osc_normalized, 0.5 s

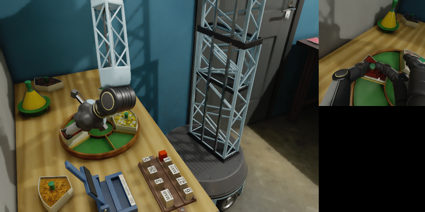R 787 93 904, 38 -67 -64, -87 -49 0, 10, tips 0 -16 175, 30 94 176, 0 17 177, -30 99 175. Camera 983 914 1525, -48 -68 -56, -82 58 0

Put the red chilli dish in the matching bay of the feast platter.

[0.001, -0.005, -0.056, 0.000, 0.000, 0.000, 1.00, 0.000, -0.119, 0.054, 0.000, 0.000, 0.000, 0.000, 0.187, 0.093, 0.000, 0.000, 0.000]
